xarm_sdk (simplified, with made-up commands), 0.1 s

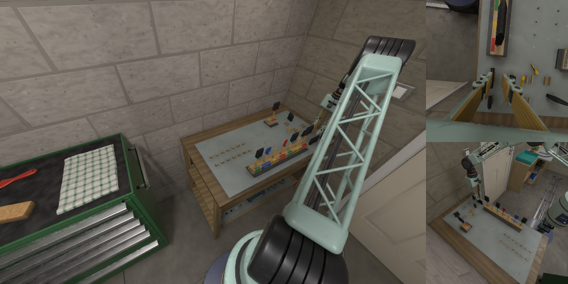R 469 -886 137, 2 13 -99, 100 -4 2, 30. Base. Camera 52 171 860, 63 -34 -70, -48 -88 0
arm.set_servo_cartesian([468.9, -885.8, 137.4, 179.1, -7.7, 87.8])
arm.set_gripper_position(144)
base.move(0.0, 0.0, 0.0)

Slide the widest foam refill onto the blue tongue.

arm.set_servo_cartesian([453.9, -892.5, 124.4, 180.2, -2.1, 89.2])
base.move(0.1, 0.0, 0.0)
